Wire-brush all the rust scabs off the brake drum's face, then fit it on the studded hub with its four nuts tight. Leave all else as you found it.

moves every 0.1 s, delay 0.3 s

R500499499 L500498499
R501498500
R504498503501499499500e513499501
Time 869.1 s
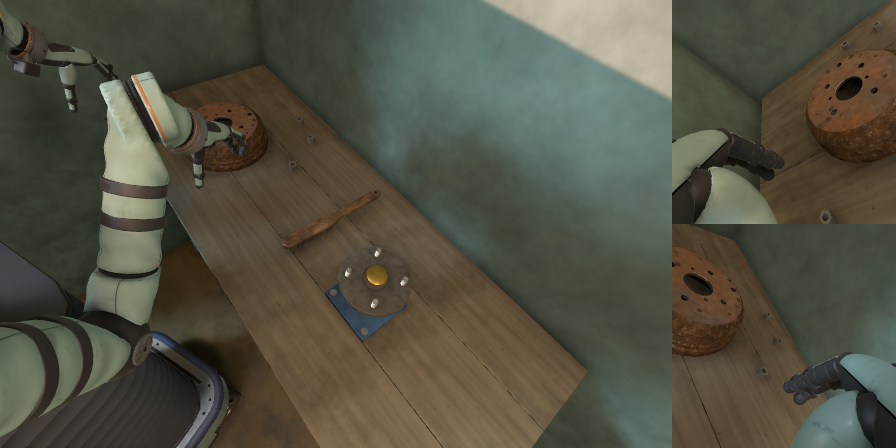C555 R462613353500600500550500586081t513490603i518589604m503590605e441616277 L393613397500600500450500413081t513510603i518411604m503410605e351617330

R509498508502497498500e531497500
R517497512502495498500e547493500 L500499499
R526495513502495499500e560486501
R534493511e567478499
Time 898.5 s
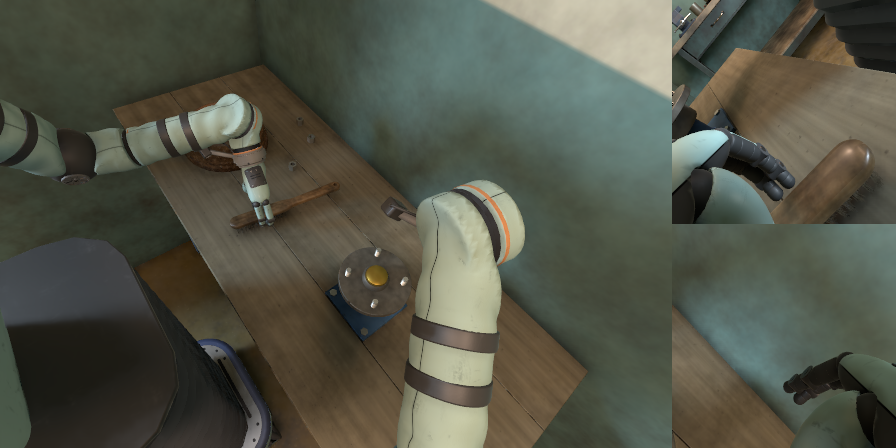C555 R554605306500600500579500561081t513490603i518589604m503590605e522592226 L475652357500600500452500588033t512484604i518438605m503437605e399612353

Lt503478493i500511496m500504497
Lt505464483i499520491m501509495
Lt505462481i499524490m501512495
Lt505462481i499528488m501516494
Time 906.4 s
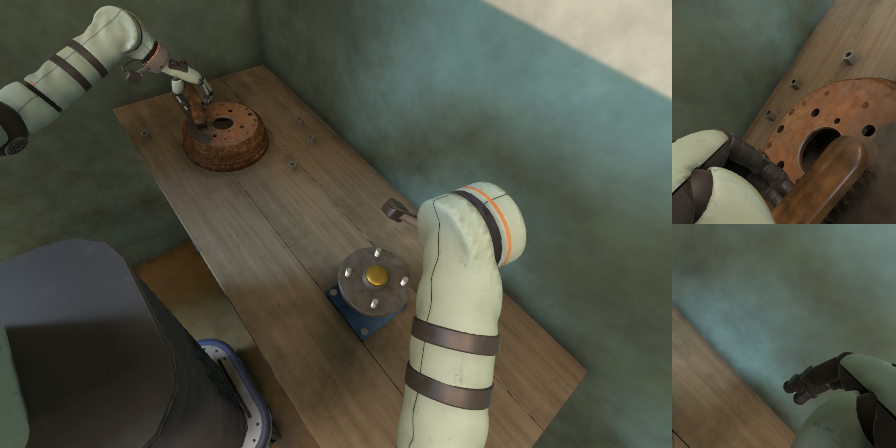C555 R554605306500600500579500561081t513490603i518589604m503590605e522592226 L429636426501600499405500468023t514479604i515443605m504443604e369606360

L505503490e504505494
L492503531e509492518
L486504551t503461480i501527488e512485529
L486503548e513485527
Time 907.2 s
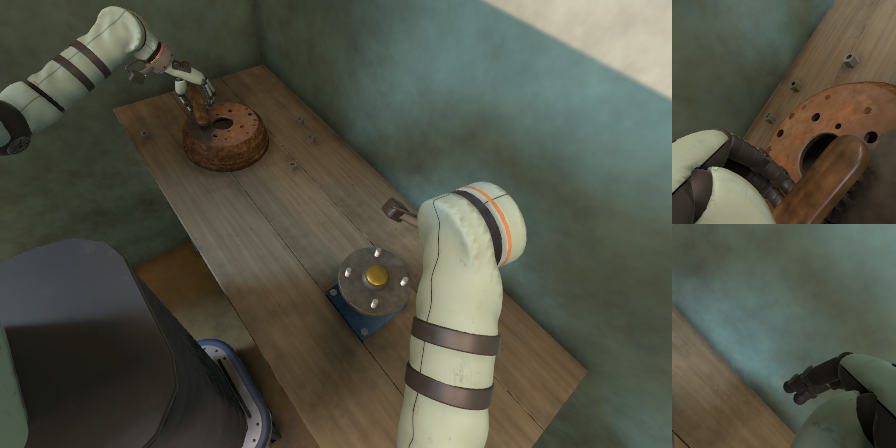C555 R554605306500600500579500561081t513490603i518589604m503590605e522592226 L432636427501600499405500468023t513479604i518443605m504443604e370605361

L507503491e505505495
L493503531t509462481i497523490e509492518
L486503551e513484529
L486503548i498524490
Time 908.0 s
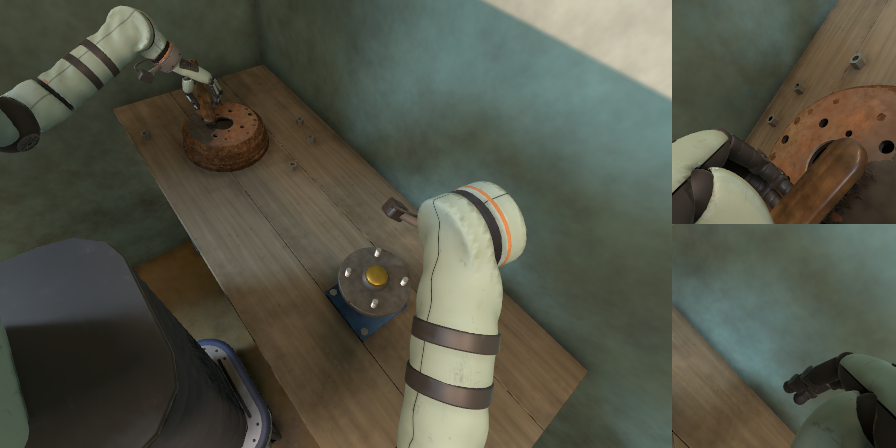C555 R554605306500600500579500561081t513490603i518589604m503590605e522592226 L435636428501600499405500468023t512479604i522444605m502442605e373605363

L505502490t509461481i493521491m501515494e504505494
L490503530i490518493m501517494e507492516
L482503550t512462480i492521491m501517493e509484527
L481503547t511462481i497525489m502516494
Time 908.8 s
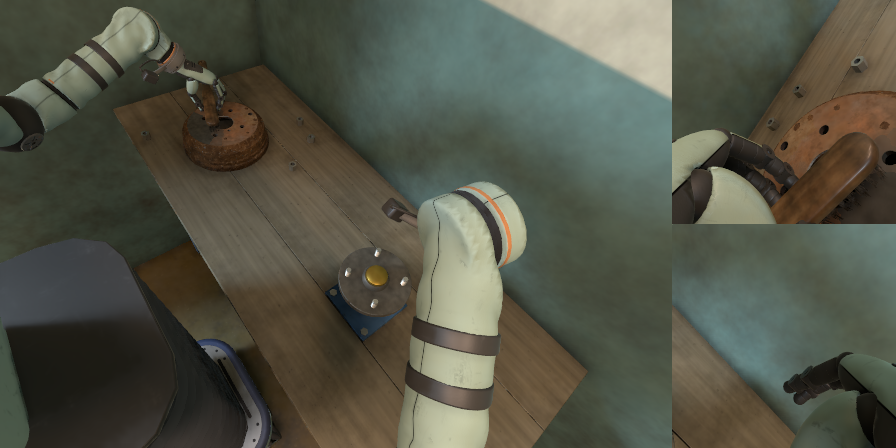C555 R554605306500600500579500561081t513490603i518589604m503590605e522592226 L437636429501600499405500469024t518478604i517442605m502442605e375605364

L515501453e498515474
L514501460e499512479
L503501493e502503497
L491502526
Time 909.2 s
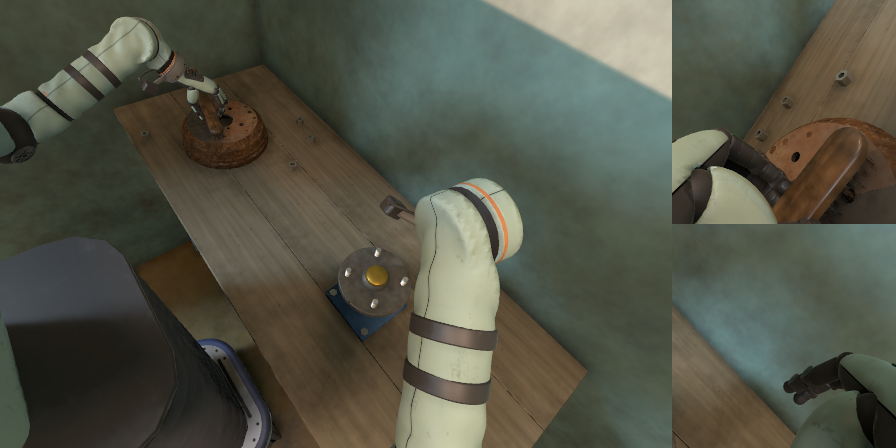C555 R554605306500600500579500561081t513490603i518589604m503590605e522592226 L442636410500600500405500468023t518478604i517442605m503443605e371611354

L485502542500496500500
L481502544500492500500
L478502542500491500500
L480502534500492501500
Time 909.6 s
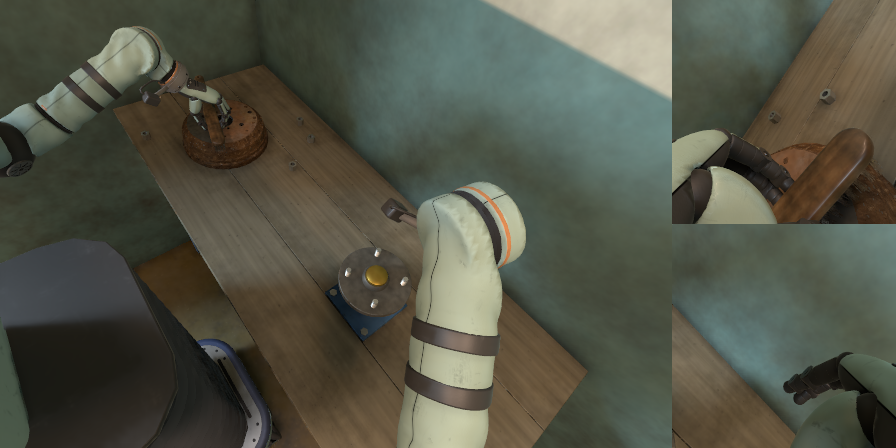C555 R554605306500600500579500561081t513490603i518589604m503590605e522592226 L441637416500600500406500466023t518478604i518442605m504443605e372609357

L496502503500494501500e503503496
L514501470e502514480
L523501452e501517473
L522501454e502515475
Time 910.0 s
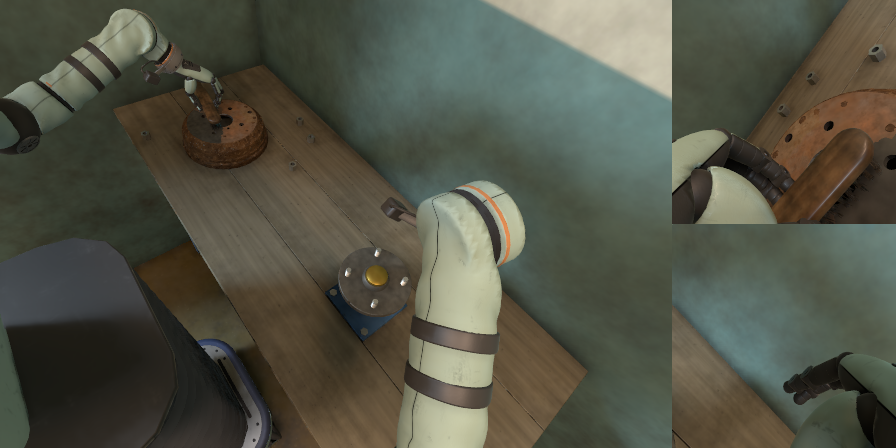C555 R554605306500600500579500561081t513490603i518589604m503590605e522592226 L435636429500600499410500456023t517478604i518442605m504442605e373607361

L506501485500496500500e502507490
L489502519500491500500
L477502535500488500500
L474502534500489500500
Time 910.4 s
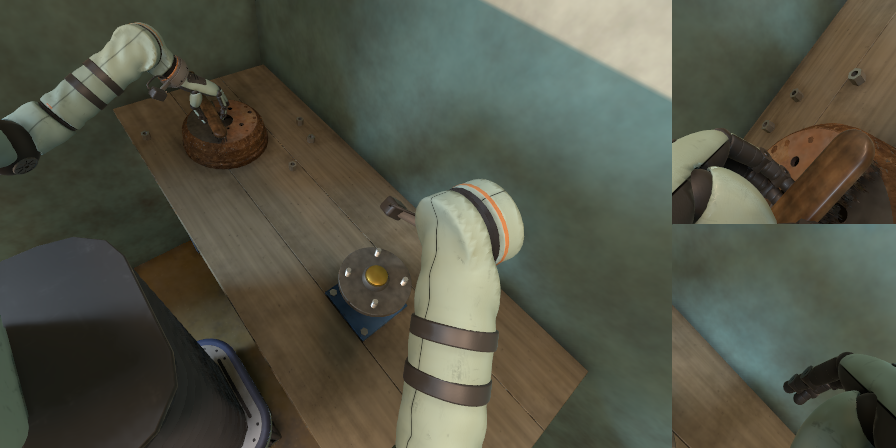C555 R554605306500600500579500561081t513490603i518589604m503590605e522592226 L443636412500600500411500454023t517478604i518442605m504442605e374612353

L482502521500493500500
hold
hold
L498502500500500500500
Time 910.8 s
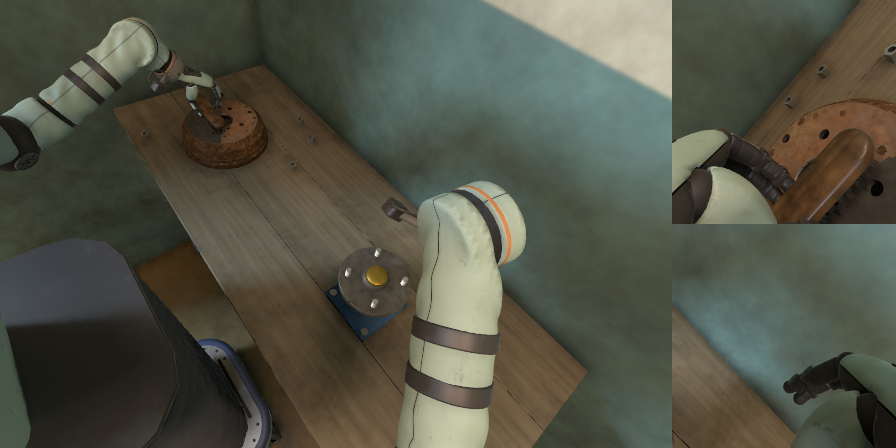C555 R554605306500600500579500561081t513490603i518589604m503590605e522592226 L435637425500600500419500441023t517478604i518442605m504442605e373609357

hold
L500502498t501462481i499527489m500515494
L511502485
L524501471e511511485
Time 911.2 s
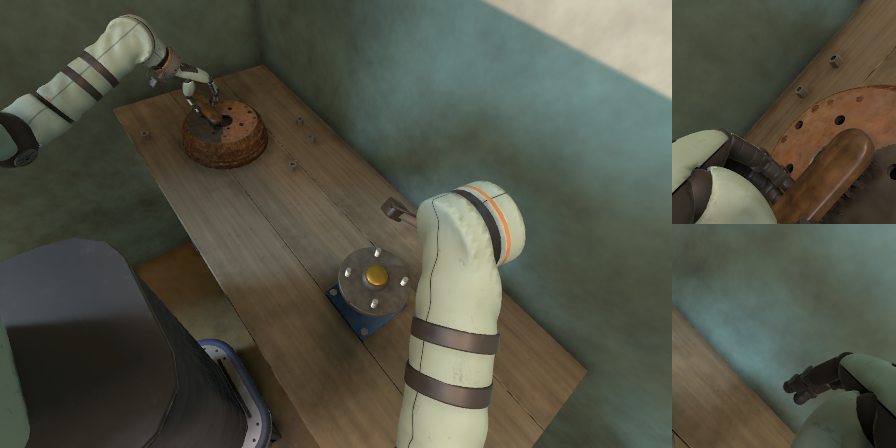C555 R554605306500600500579500561081t513490603i518589604m503590605e522592226 L434636426500600500420500440023t517478604i518442605m504442605e373609357

L531501461e515513480
L529501462e513512481
L506501491500499500500
L480502524499498500500
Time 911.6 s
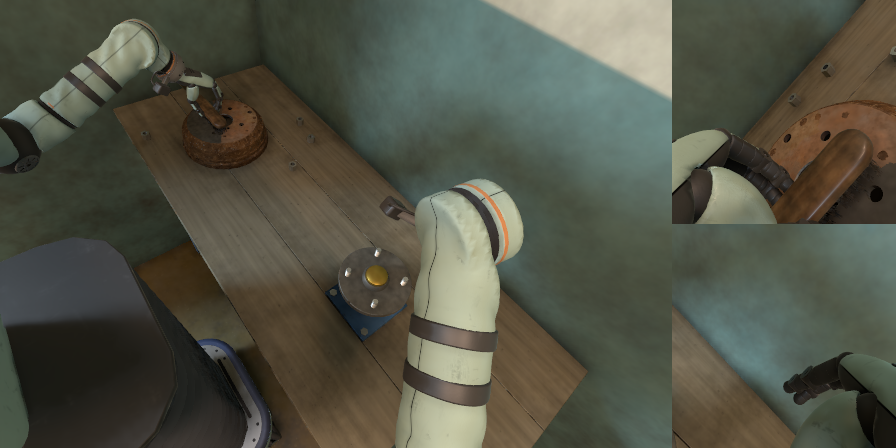C555 R554605306500600500579500561081t513490603i518589604m503590605e522592226 L441636418500600500420500440023t517478604i517442605m503442605e376613351

L466502541499498500500
L467502538500498500500
L492502508
L519501475e509510486
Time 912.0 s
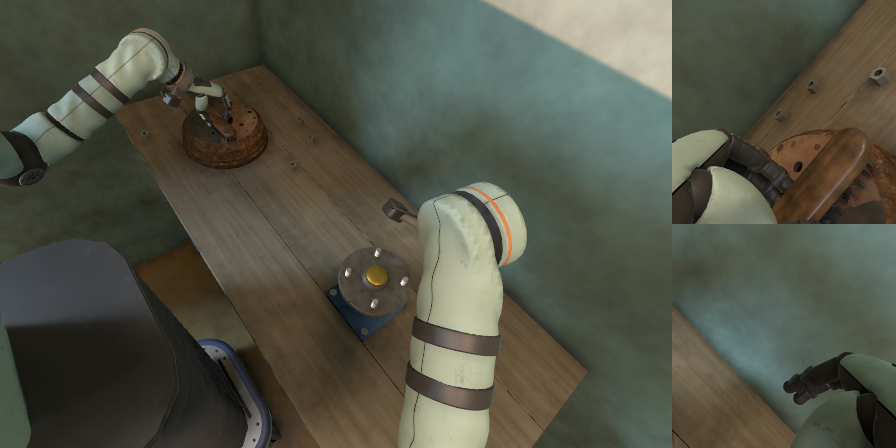C555 R554605306500600500579500561081t513490603i518589604m503590605e522592226 L441636418500600500421500439023t518478604i517442605m503443605e374611354

L533501458e516515478
L531501461
L506501492
L479502525
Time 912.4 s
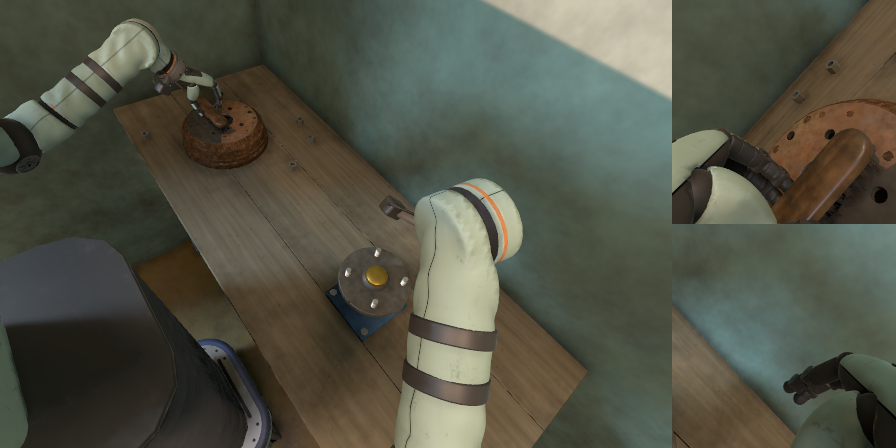C555 R554605306500600500579500561081t513490603i518589604m503590605e522592226 L443636416500600500422500438023t517478604i517442605m503442605e377613351

L465502541
L466502538
L491502508
L519501475e509510486
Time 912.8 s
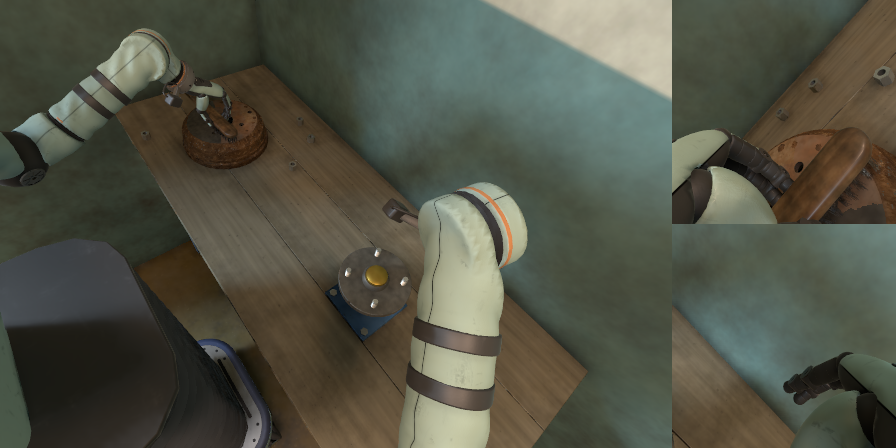C555 R554605306500600500579500561081t513490603i518589604m503590605e522592226 L441636418500600500422500438023t518478604i517442605m503443605e374611354

L533501458e516515478
L531501461
L506501491i500527488m500514494
L479502524
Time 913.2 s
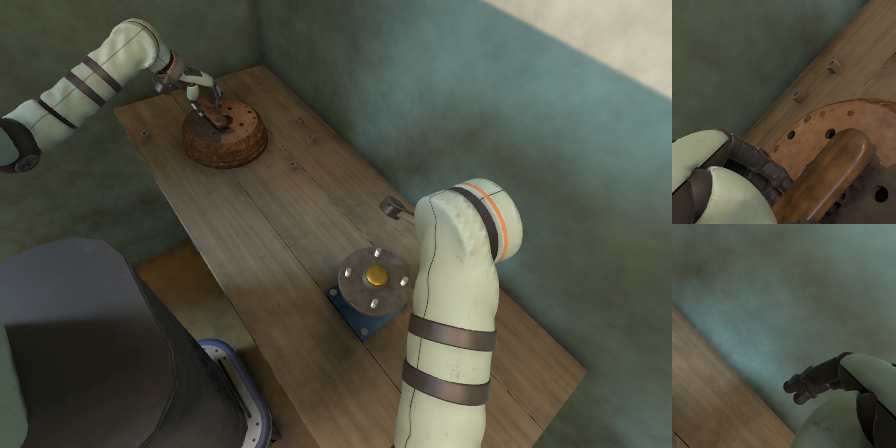C555 R554605306500600500579500561081t513490603i518589604m503590605e522592226 L443636416500600500422500438023t517478604i517442605m503443605e376613351

L465502541
L466501538i501528488m501512495
L491501508
L519501475e510510486
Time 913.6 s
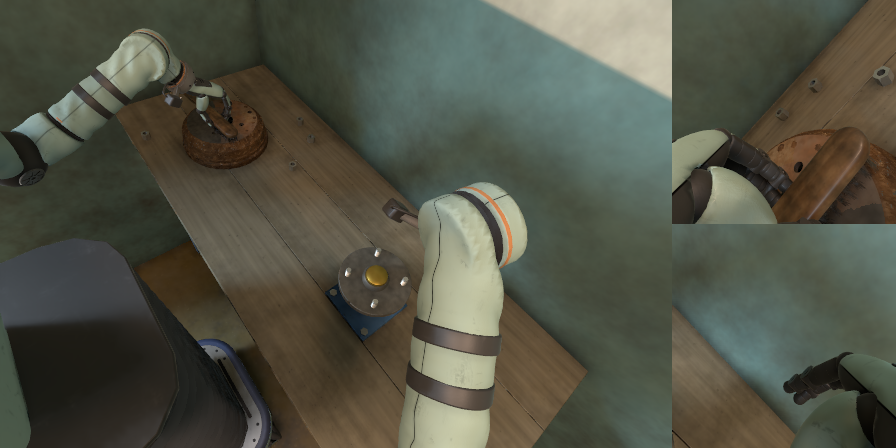C555 R554605306500600500579500561081t513490603i518589604m503590605e522592226 L441637418500600500422500438023t518478604i515442605m502443605e374611354

L533501458e516515478
L532501461e515513481
L507501491
L479501524
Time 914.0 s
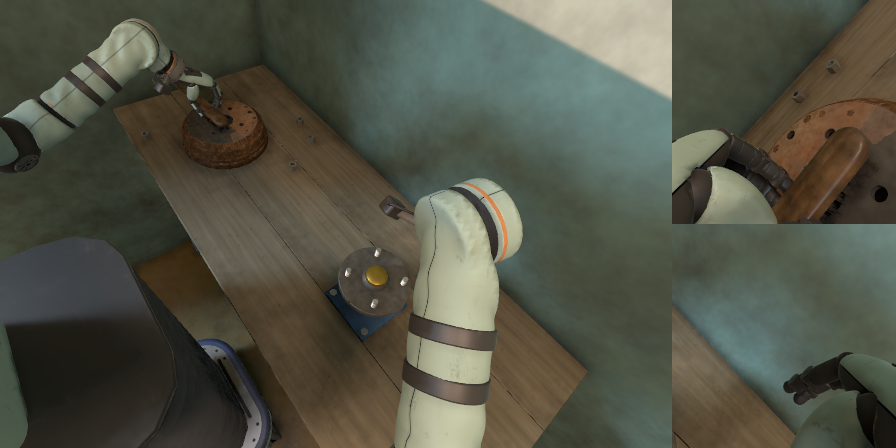C555 R554605306500600500579500561081t513490603i518589604m503590605e522592226 L443637416500600500422500438023t518478604i517442605m502443605e376613351

L464502541
L466502539
L491501508
L519501475e509510486
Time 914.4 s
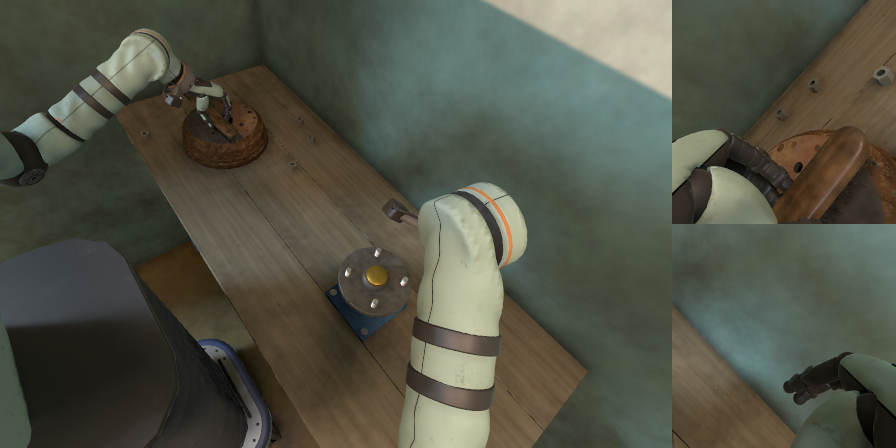C555 R554605306500600500579500561081t513490603i518589604m503590605e522592226 L439637421500600500422500438023t518478604i517442605m502443605e374611354

L534501458e516515478
L532501461
L506501491
L478501524
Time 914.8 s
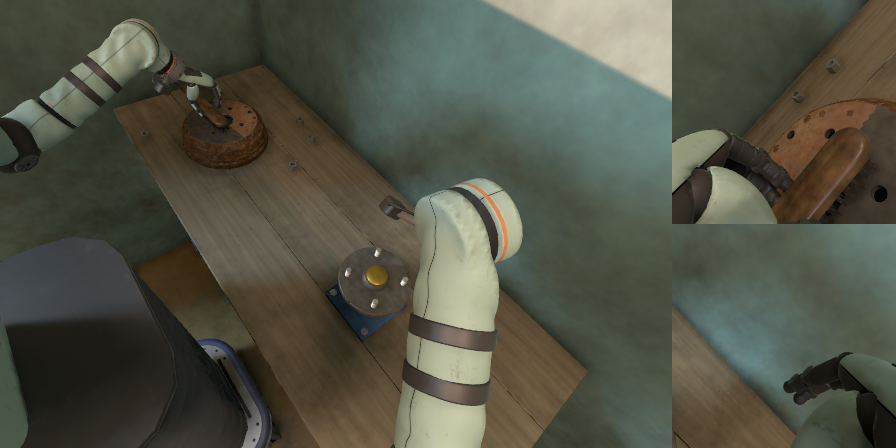C555 R554605306500600500579500561081t513490603i518589604m503590605e522592226 L441637418500600500422500438023t518478604i517442605m502443605e376613351

L464502541
L466502539500499500500t499463481i499527488m501512496
L488501512500496500500
L512501484500492500500i498526489e510510486
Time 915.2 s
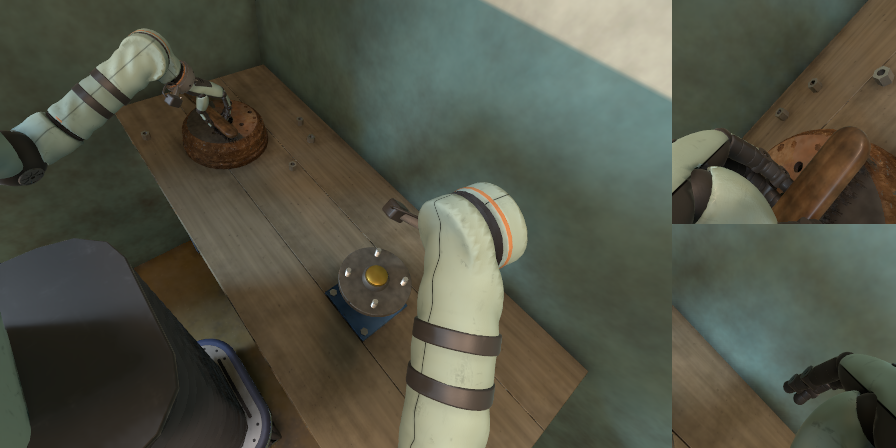C555 R554605306500600500579500561081t513490603i518589604m503590605e522592226 L439637421500600500422500438023t518478604i517442605m502443605e374611354

L525501471500491500500i495522491m501513495e518515479
L528501473500492500500
L516501497500495500500t506463481i497524490
L504501522
